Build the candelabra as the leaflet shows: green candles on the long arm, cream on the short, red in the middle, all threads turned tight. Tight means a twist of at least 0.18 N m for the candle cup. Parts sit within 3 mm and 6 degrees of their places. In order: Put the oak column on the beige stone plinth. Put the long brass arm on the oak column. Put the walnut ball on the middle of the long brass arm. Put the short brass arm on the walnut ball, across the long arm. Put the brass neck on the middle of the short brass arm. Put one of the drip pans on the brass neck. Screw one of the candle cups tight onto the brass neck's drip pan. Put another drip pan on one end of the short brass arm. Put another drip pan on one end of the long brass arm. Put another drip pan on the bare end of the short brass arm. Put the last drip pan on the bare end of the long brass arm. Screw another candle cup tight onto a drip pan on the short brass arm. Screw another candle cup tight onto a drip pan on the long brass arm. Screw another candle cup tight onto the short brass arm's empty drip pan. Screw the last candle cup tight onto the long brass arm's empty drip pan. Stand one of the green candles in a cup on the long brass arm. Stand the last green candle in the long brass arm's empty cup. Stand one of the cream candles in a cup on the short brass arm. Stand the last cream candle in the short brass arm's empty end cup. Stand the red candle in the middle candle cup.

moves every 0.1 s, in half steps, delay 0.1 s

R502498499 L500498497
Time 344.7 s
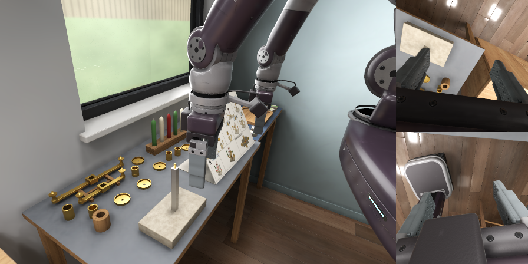C526 R555576431500600500526500596094e577459403 L507564348501600500474500403094e541456314

L501502492
R500498497 L500506482
L500516463
L499528443
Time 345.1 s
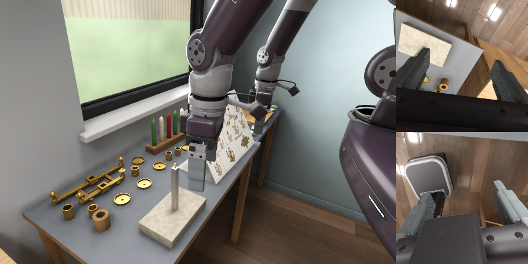C526 R555576431500600499526501596094e577459403 L507565346501600500474500403094e540456314

L498538426
L496542417
L496542417
L497540422
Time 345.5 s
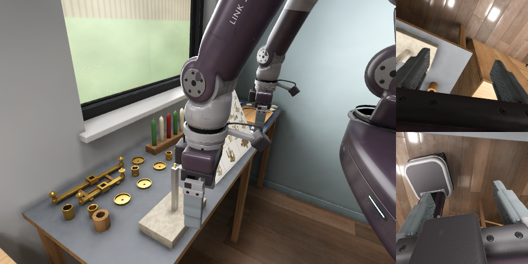C526 R555576431500600499526501596094e577459403 L506574331501600500474500403094e536457309

L497530437
L498520457
L501510476
hold
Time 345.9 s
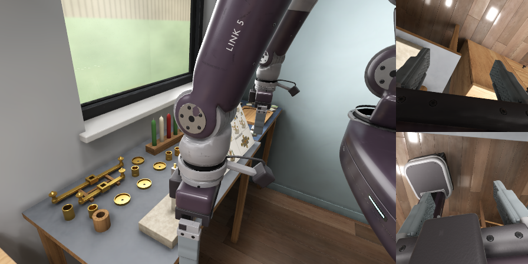C526 R555576431500600499526501596094e577459403 L505580320501600500474500403094e531459304

hold
hold
hold
hold
L502498496
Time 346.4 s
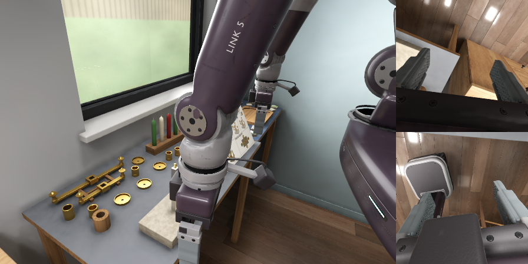C526 R555576431500600500526501596094e577459403 L505580319500600500474500403094e531460304

hold
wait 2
B501500497
B503500487
B506500475
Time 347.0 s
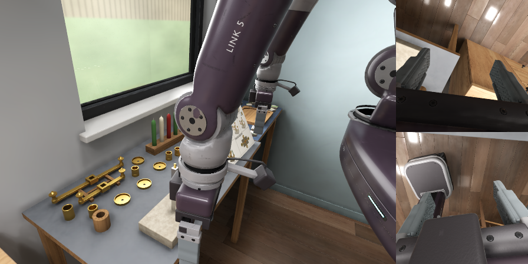C526 R555576431500600500527501596094e577459403 L505580320500600500473500404094e531459304

B510500462
B513499451
B515499441
B517499433
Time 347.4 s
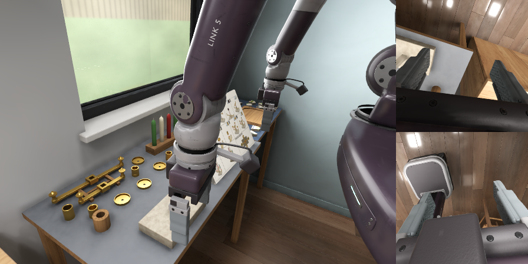C526 R565576438500600500538500592094e582459407 L502580333500600500462500407094e526459313

B518499426
B519499422
B520499421
B520499422
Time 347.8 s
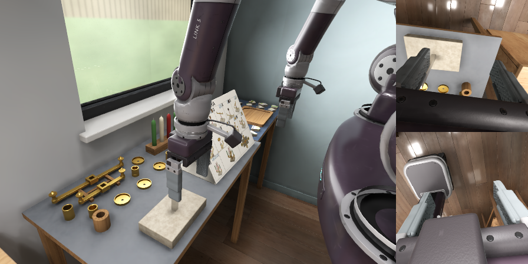C526 R584576447500600500557501582094e594459412 L500580358500600500443500418094e520459332

R501498498 B519499425
L501498498502500501500 B518499430
B516499437
B514499446
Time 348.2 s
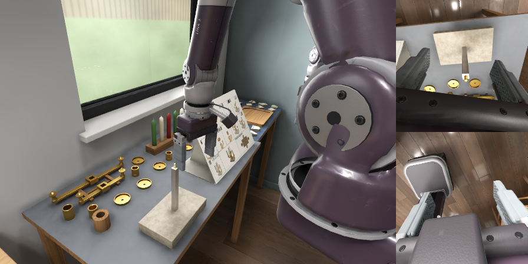C526 R605576451499600500574501568094e608459415 L504580383500600500427500432094e518459353

B511499457
B508500469
B504500482
B503501493
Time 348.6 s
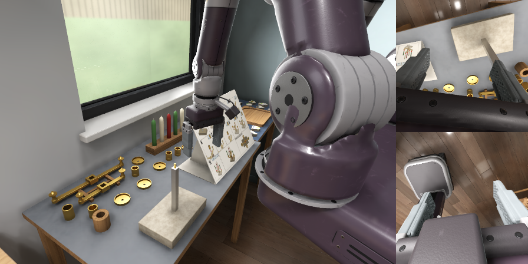C526 R617576452499600500581501559094e616459416 L508580395500600500419500441094e519459366

B510503499
B523507501
B536512501
B546515500
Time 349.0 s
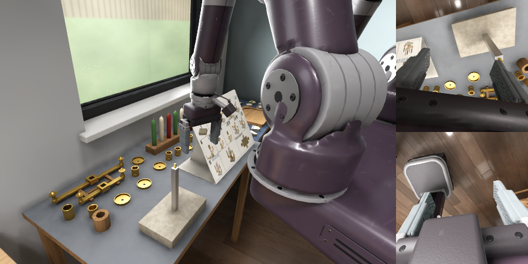C526 R613575454499600500581501558094e613459419 L504579398499600501419500441094e515459370

B554517500
B558519500
B557519500
B553517500
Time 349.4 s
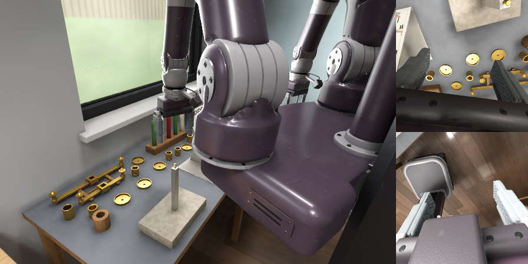C526 R592576470500600500581501558094e595459432 L483580414500600500419500441094e497459384

B547515500
B537512500
B524508500
hold
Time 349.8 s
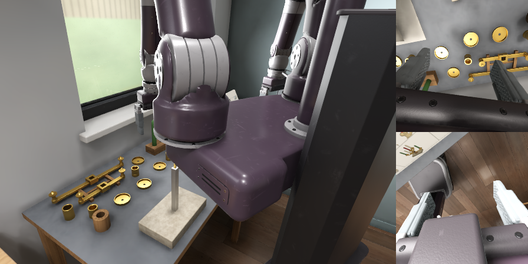C526 R576576481500600500581500558094e578459444 L468580425500600500419500441094e480459396

hold
hold
hold
hold
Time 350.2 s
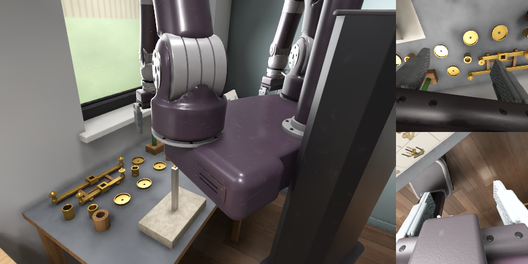C526 R577576480499600500581501558094e576458445 L468579425500600501419500441094e478459397

hold
hold
hold
hold
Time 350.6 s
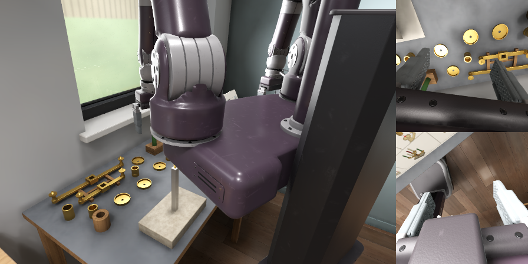C526 R576576482500600500581501558094e576459446 L467580426500600500419500441094e478459397

hold
hold
R498504500 L498504500
R498516498e500518500 L498516498e500518500
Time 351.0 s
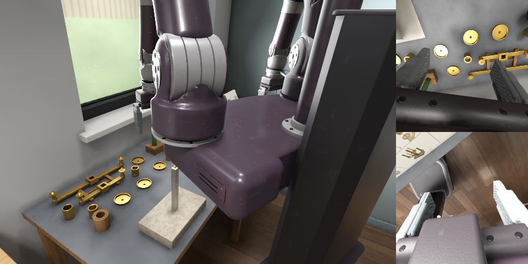C526 R576576481499600500581501558094e576459446 L468580425500600500419500441094e478459397

R501528496e500532498 L501530496e500532498
R501532496e501536496 L501534496e501536496
R500524498e500526498 L500524498e500526498
hold
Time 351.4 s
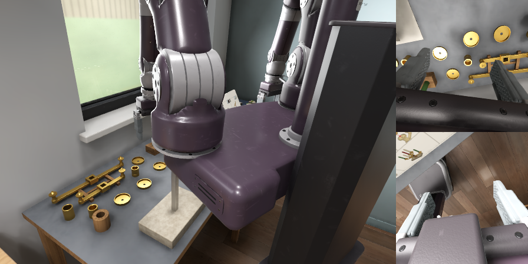C526 R576582481499600500581501558094e576464446 L468586425500600500419500441094e478465397

hold
hold
hold
L493506484496502497466
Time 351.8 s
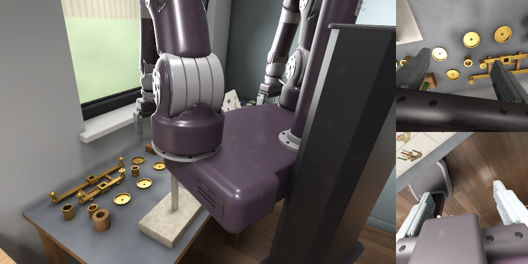C526 R576583481499600500581501558094e576466446 L468587426500600500419500441094e478466397

L483514470493502497500
L469528449485504493500
L459538429480508490500
L451546415476508487500
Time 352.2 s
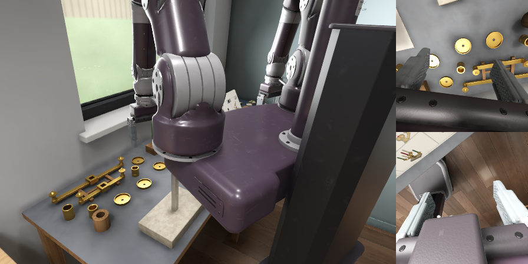C526 R576583481499600500581501558094e576466446 L463591418504600492418499443089e474469398

L446548410474508487500
L445548408472510486500
L447546408472510486500
L446546410472510486500
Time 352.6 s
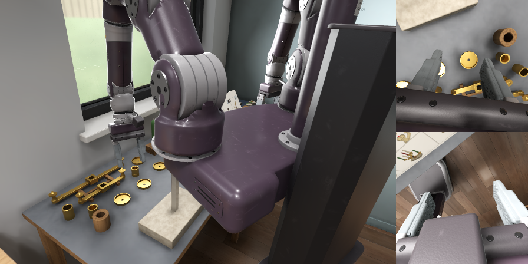C526 R576583481499600500581501558094e576466446 L452601400514595474414499449060e459479398

L446546410474510487500
L444546410474510487500
L448548412474508487500
L460552431480506490500
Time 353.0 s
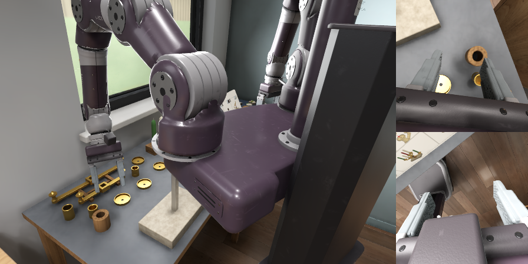C526 R576583481499600500581501558094e576466446 L441611382523587456411501455060e445493394

L474554456487506495500
L488536479
L497514493498502502500
hold
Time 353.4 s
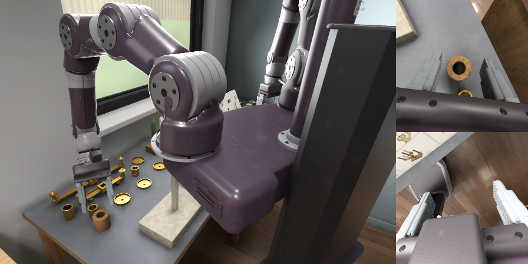C526 R576583481500600500581500558094e576466446 L436620374525582448410501457060e437506392

hold
hold
hold
L500516500
L500532500
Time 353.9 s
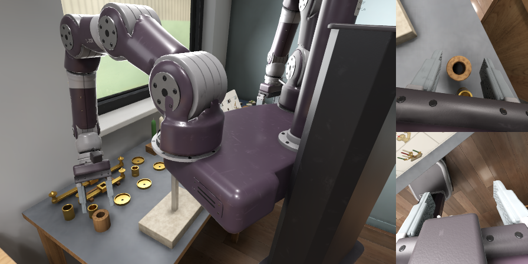C526 R576583481500600500581500558094e576466446 L436620374525582448409501458060e437507392

L500544498
L500546498
L500538498
L500524500
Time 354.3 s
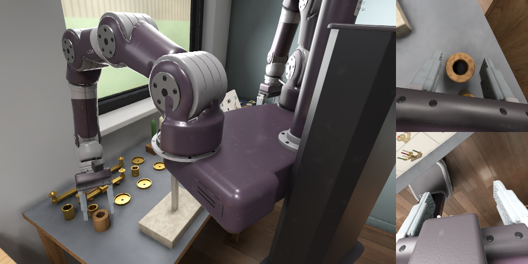C526 R576583481500600500581500558094e576466446 L436629374525582448409501458060e437515393

L500512500
L502504498
hold
hold
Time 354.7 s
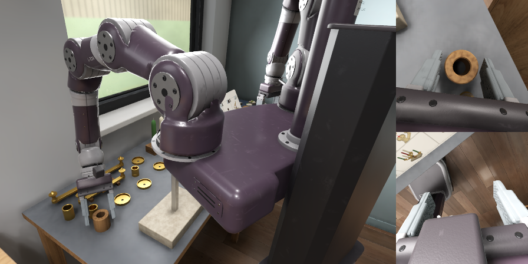C526 R576583481500600500581500558094e576466446 L436632374525582448409501458060e436519393

hold
L500498498500500502460
L500498498500500502460
L500500500500500500460
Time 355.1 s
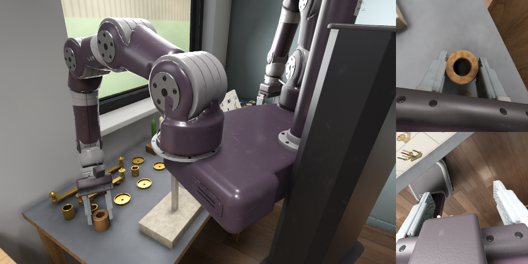C526 R576583481500600500581500558094e576466446 L436632374524582448409500458044e437518393

L500500500500500500490
L502482498500500500490
L506454499500500500490
L520430504500496500500
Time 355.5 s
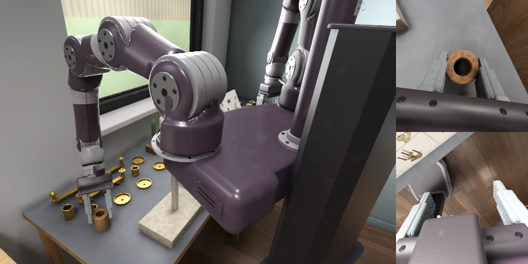C526 R576583481500600500581500558094e576466446 L436630374524582448409500458044e437517393

L543418508500490500500
L563414510500486498500
L571412514500486498500
L571412514500486498500
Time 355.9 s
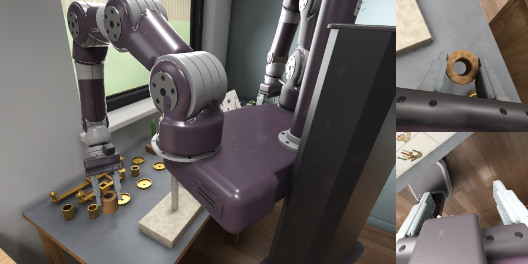C526 R576583481500600500581500558094e576466446 L446613376527583450412499452044e441501394

R500498498 L571412514500484498500
L571412512500484498500
L573412512499484496500
L573412514499484496500
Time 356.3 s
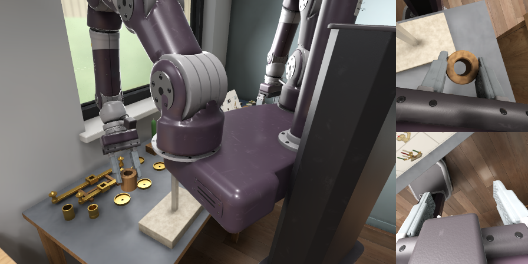C526 R576583481500600500581500558094e576466446 L460595379531583454418499443044e452482394

L571414514498484498500
L575422515498484498500
L582438516499484496500
L586464517501486496500
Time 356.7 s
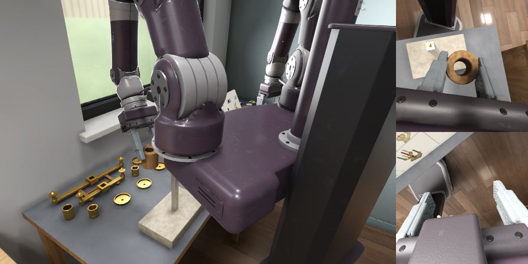C526 R576583481500600500581500558094e576466446 L476578383536583457424499435044e466466390

L582496516501488496500
L561510512499490496500
L528508503
L506502499
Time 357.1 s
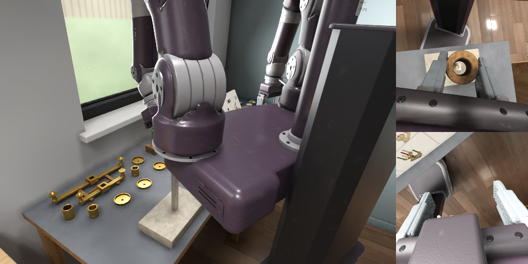C526 R576583481500600500581501558094e576466446 L490577386540582458429499430044e475463392

hold
hold
L500510498502500500500
L500520498
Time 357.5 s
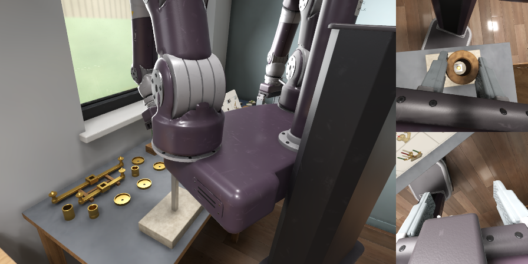C526 R576583481500600500581500558094e576466446 L490578386541582459429500429044e475464392

L500522498
L501518496
L498516498
L498514498
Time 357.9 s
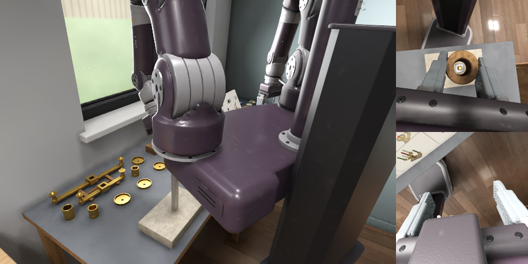C526 R576583481500600500581501558094e576466446 L490582386541582459429500429044e474467395

L500512498
L500510498
L500508498
L500504498
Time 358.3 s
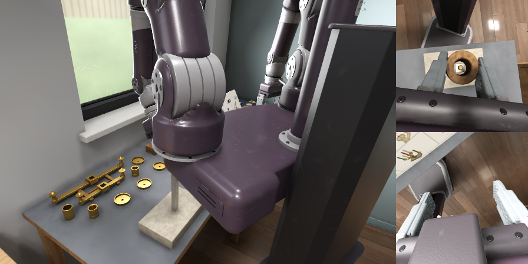C526 R576583481500600500581501558094e576466446 L490585386541582459429500429044e473470396

L500502498
hold
hold
hold
L500510498
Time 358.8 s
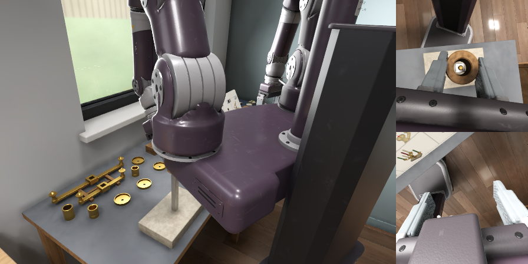C526 R576583481500600500581501558094e576466446 L490586386541582459429500429044e472470397

L500524498
L500546498
L500566498
L500578498
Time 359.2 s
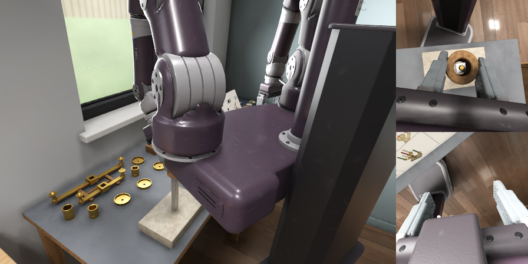C526 R576583481499600500581501558094e576466446 L490591386541582459429500429044e471475400

L500582498
L500582498
L500582498
L500578498
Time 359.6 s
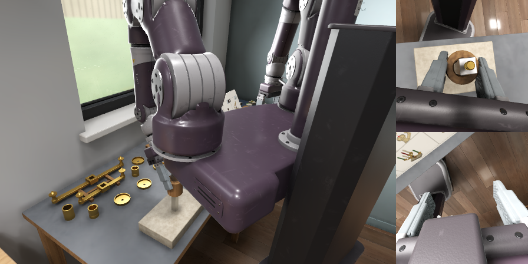C526 R576583481500600500581500558094e576466446 L490608386541582459429499429044e467492407

L500568498
L500546498
L500524498
L500508500
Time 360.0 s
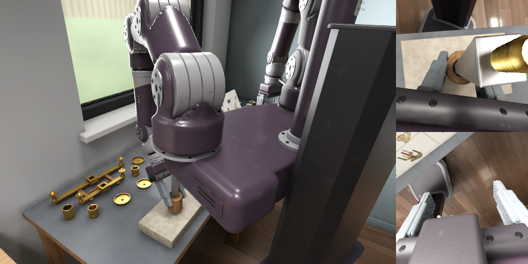C526 R576583481500600500581500558094e576466446 L490622386540582459429499429044e466506411

hold
L500502498
hold
L500502498502500498512
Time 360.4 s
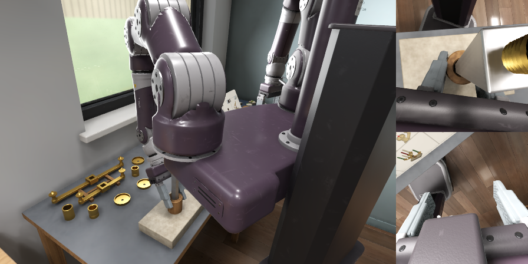C526 R576583481499600500581501558094e576466446 L490623386540582459429499429044e466507411

hold
hold
L500498498500500500500
L498494500
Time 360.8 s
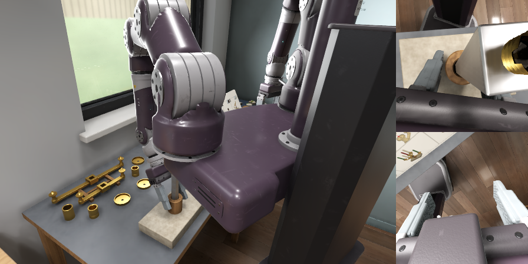C526 R576583481500600500581501558094e576466446 L490624386541582460429500429056e465507411

L491480506
L479464516500498502500
L457454530501488506500
L437456539502476511488
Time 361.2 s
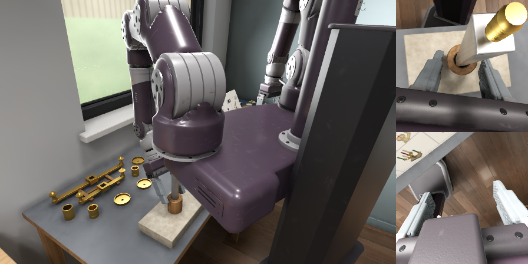C526 R576583481499600500581501558094e576466446 L487619388541582460430500428056e465503410

L414474544505456517500
L399494546508440522500
L394506544508432520500
L391506546509430518500
